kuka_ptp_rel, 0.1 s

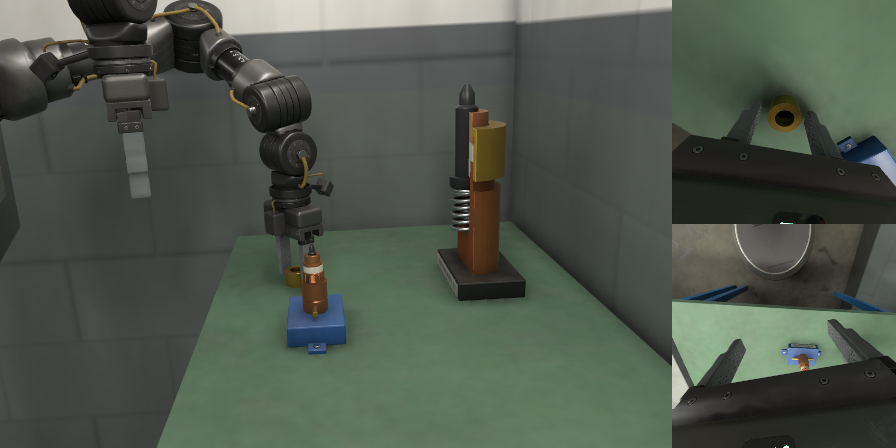R joints 152 -3 -113 128 -30 34 -133, 297 1 1101, 0 0 -100, 0 100 0, 110. L joints 104 22 -124 99 -60 8 3, 533 202 870, 0 0 -100, 31 -95 0, 58. Torso joints 710. Base. Camera 293 -768 1246, 30 91 -28, 95 -32 -5

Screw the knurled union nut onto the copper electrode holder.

L: PTP_REL {A1 0.06, A2 0.03, A3 0.03, A4 0.04, A5 -0.05, A6 0.09, A7 0.00}
L: GRIP(17.8)
